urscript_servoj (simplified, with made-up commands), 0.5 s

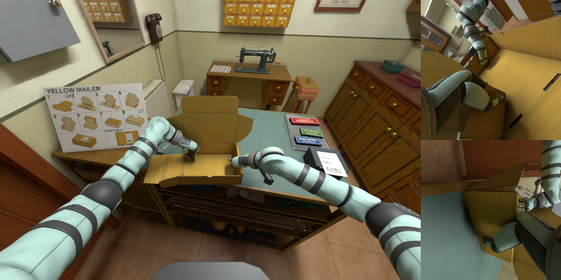R joints 40 46 -49 102 59 -47 -33, 529 -119 27, 65 -7 -76, 5 100 -5, 4, tips 15 32 103, 18 48 103, 4 49 103. L joints 52 19 -21 58 104 -96 -46, 555 73 32, 6 -14 -99, 8 99 -14, 0, tips 26 -31 102, 17 -35 103, 4 -27 98. Torso joints 294. Base. Head 0 40. Camera 116 0 566, 72 0 -70, 0 -100 0
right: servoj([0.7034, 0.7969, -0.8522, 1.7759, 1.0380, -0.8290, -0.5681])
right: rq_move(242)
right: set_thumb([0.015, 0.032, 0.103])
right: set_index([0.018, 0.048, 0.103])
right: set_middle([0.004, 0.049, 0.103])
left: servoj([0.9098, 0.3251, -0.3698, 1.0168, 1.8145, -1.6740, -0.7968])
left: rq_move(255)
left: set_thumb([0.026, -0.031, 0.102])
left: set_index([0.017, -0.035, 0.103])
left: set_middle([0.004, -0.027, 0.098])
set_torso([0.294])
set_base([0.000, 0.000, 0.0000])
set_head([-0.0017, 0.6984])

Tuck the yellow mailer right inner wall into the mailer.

right: servoj([0.6614, 0.7832, -0.8523, 1.7589, 0.9687, -0.7507, -0.6228])
right: rq_move(234)
right: set_thumb([0.015, 0.030, 0.103])
right: set_index([0.018, 0.050, 0.103])
right: set_middle([0.003, 0.051, 0.103])
left: servoj([0.9128, 0.3226, -0.3672, 1.0088, 1.8110, -1.6683, -0.8069])
left: set_thumb([0.007, -0.055, 0.089])
left: set_index([0.013, -0.017, 0.091])
left: set_middle([0.005, -0.028, 0.099])
set_torso([0.293])
set_head([0.0004, 0.6972])
